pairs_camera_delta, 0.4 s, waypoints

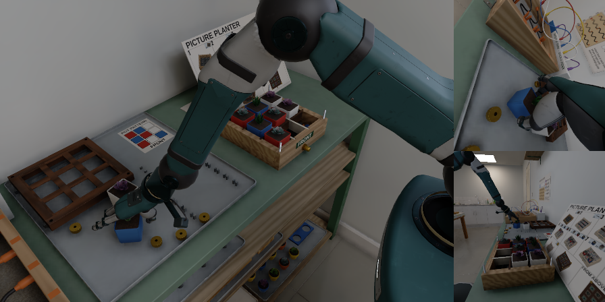R -203 163 847, -1 49 87, -99 12 -8, 85, tips 15 28 125, 26 143 97, 4 112 125. Base. Camera 730, -1 -76 -65

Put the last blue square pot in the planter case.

position x=+1 y=+2 z=+1 rotation rx=+0.1 ry=+0.0 rz=+0.0 grip=-1 thumb thumb_x=+0 thumb_y=-2 thumb_z=+0 index index_x=+0 index_y=+0 index_z=+0 middle middle_x=+0 middle_y=-4 middle_z=+0 | base forward=+0 left=+0 turn_left=+0.0
